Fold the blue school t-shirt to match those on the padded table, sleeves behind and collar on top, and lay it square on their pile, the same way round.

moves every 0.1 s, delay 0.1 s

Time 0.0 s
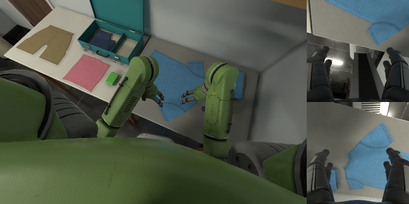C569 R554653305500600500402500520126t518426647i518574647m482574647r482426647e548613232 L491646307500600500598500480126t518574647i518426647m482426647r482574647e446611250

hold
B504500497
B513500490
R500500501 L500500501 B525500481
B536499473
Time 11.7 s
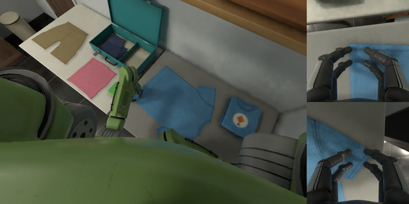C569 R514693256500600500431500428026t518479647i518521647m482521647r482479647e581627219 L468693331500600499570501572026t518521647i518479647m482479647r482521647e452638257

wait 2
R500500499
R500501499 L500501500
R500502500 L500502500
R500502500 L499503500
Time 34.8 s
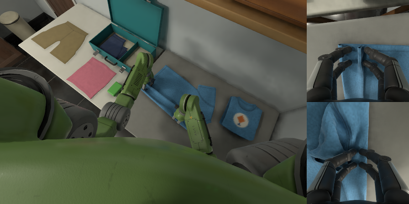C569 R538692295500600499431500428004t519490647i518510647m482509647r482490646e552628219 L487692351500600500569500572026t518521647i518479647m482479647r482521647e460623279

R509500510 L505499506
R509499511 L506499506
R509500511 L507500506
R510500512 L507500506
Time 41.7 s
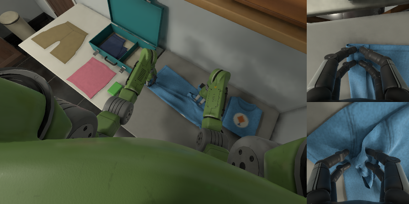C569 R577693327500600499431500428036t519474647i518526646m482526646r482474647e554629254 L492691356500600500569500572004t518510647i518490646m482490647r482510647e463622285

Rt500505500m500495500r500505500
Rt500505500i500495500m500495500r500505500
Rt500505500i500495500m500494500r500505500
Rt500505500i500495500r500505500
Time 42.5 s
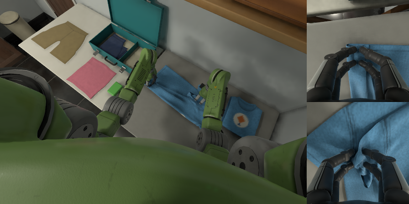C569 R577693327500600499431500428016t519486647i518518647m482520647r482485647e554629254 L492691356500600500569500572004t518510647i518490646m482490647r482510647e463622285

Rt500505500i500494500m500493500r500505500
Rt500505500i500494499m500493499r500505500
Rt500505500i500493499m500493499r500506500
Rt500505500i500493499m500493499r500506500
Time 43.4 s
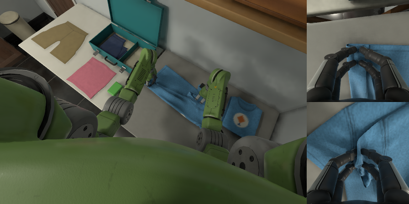C569 R577693327500600499431500428001t519496647i518513648m482514647r482496647e554629254 L492691356500600500569500572004t518510647i518490646m482490647r482510647e463622285

Rt500526483i500460475m500460476r500535474
Rr500535475
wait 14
R500497498
R499492497
R498489497
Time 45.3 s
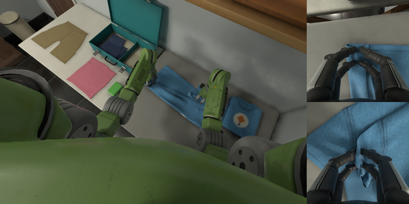C569 R577692327501600500431500428000t519497647i518512647m482513647r482496647e554629254 L492691356500600500569500572004t518510647i518490646m482490647r482510647e463622285

R497487496
R496485495
R495485494
R495484494
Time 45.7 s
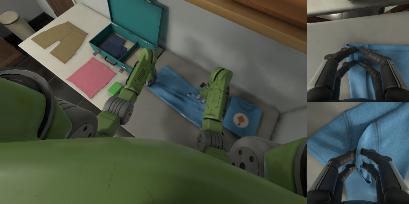C569 R576687325501600500431500428000t519497647i518512647m482513647r482496647e553628251 L492691356500600500569500572004t518510647i518490646m482490647r482510647e463622285

R494484493
R493484491 L499501499
R492483491 L498501498
R491483489 L497501496
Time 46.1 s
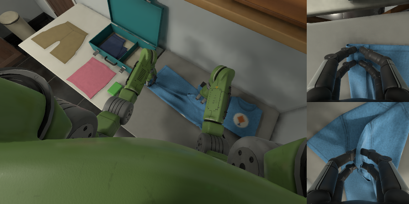C569 R573680322501600500431501428000t519497647i518512647m482513647r482496647e552626248 L492691356500600500569500572004t518510647i518490646m482490647r482510647e463622284

R490483488 L497500496
R489484487 L496500496
R489485486 L496500496
R488486486 L496500495
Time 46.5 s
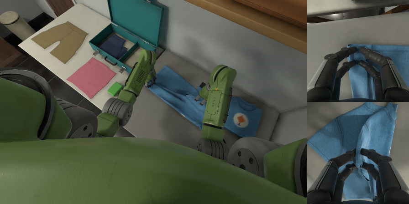C569 R569673317501600500431501428000t519497647i518512647m482513647r482496647e550624244 L490691355500600500569500572004t518510647i518490646m482490647r482510647e462622283

R488488486 L495500494
R487489485 L495500494
R486489484 L495500494
R486490483 L495500495
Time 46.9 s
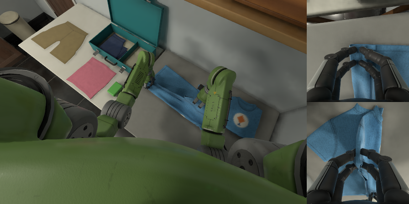C569 R563668311501600500431501428000t519497647i518512647m482513647r482496647e549622238 L489692352500600500569500572004t518510647i518490647m482490647r482510647e461623281

R486490482 L495500494
R485491482 L495500494
R484492482 L495500494
R484495482 L495500494
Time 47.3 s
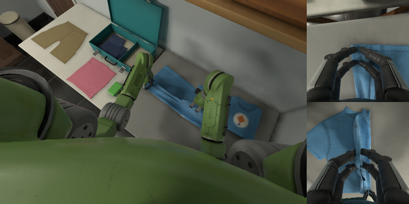C569 R557664304501600500431501428000t519497647i518512647m482513647r482496647e548620230 L486692350500600500569500572004t518510647i518490647m482490647r482510647e460623279

R485497482 L495500494
R485498482 L495500494
R486499483 L495500494
R486499484 L495500495
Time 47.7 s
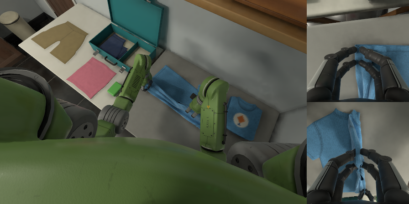C569 R551662297501600500431501428000t519497647i518512647m482513647r482496647e548619223 L484692348500600500569500572004t518510647i518490647m482490647r482510647e459624276

R487500484 L495500495
R487500485 L496500495
R487500486 L496500495
R488500486 L496500495
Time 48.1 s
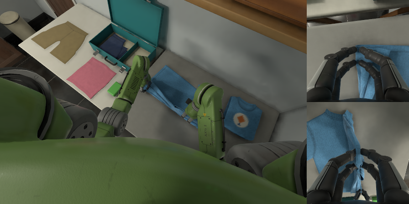C569 R545662290501600500431501428000t519497647i518512647m482513647r482496647e550619217 L483692346500600500569500572004t518510647i518490647m482490647r482510647e458624274

R489500487 L496500495
R490500488 L496500495
R490500489 L497500496
R491499490 L497500497
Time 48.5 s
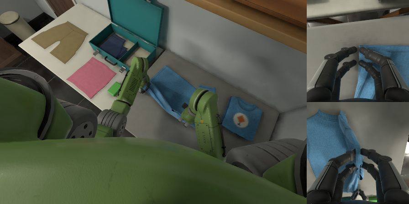C569 R540663285501600500431500428000t519497647i518512647m482513647r482496647e553619212 L481692345500600500569500572004t518510647i518490647m482490647r482510647e457624272

R493499491 L498500497
R496500494
hold
hold
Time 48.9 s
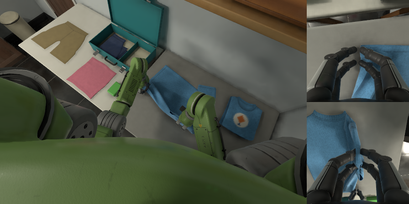C569 R538662283501600500431500428000t519497647i518512647m482513647r482496647e555619210 L480692344500600500569500572004t518510647i518490647m482490647r482510647e456624271

hold
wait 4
R496500496 L499495499t500502500i500497500m500497500r500503500
R493501493 L499491498t500508500i500491500m500492500r500509500
R492502491 L500487498t500513500i500486500m500487500r500514500
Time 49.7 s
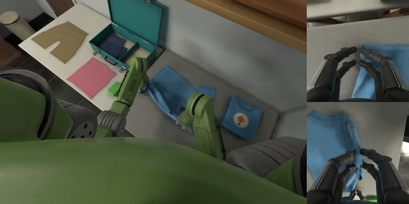C569 R537663282501600500431500428000t519497647i518512647m482513647r482496647e555619210 L480691344500600500569500572006t518511647i518489647m482489647r482511647e456624271

R491503490 L500485498t500517500i500483500m500483500r500517500
R490504489 L500483498t500514500i500486500m500485500r500514500
R489505488 L500482498r500509500
R488505488 L500482498
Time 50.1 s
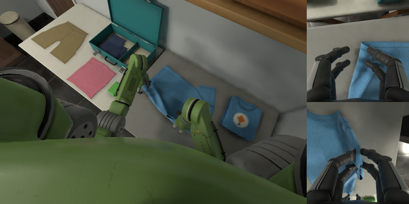C569 R533664278501600500431500428000t519497647i518512647m482513647r482496647e559620208 L480685343500600500569500572042t518529647i518472647m482472647r482528647e456622270

R488506488 L500483497
R488507488 L500484498
R488508488 L500485498
R488509488 L500487498
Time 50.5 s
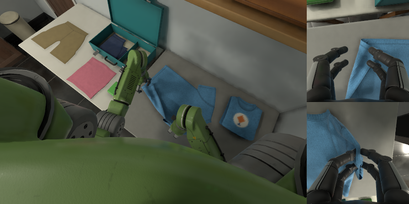C569 R528667273501600500431500428000t519497647i518512647m482513647r482496647e565621208 L480677342500600500569500572046t518531647i518469647m482469647r482531647e456620269

R488510488 L500489499
R488511488 L500493499
R489513489
R490514489
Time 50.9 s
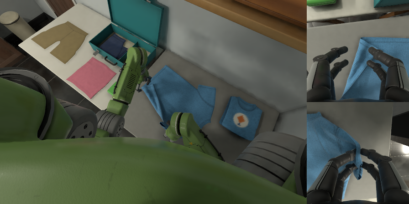C569 R523672268501600500431501428000t519497647i518512647m482513647r482496647e571624210 L480674342500600500569500572046t518531647i518469647m482469647r482531647e456618269

R490514490
R490513491
R491513491
R493513492
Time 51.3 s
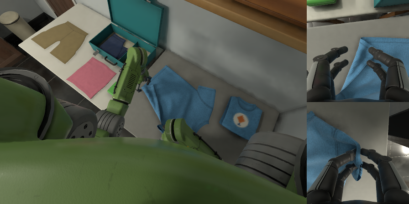C569 R519678264501600500431500428000t519497647i518512647m482513647r482496647e575627213 L480674342500600500569500572046t518531647i518469647m482469647r482531647e456618269

R493513493
R494512494
R495511495
R496510495
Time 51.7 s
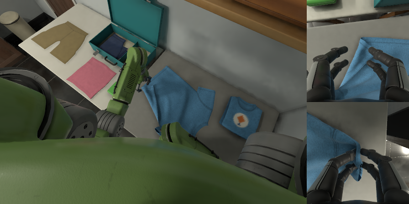C569 R516684261501600500431500428000t519497647i518512647m482513647r482496647e577629216 L480674342500600500569500572046t518531647i518469647m482469647r482531647e456618269

R496509496
hold
R499501499
hold
